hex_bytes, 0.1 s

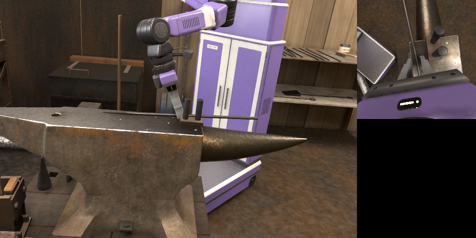R 34 358 951, 37 93 4, 11 0 -99, 28. Camera 713, 3 37 93, 100 -8 0

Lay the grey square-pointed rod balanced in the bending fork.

800800800800800800FFF
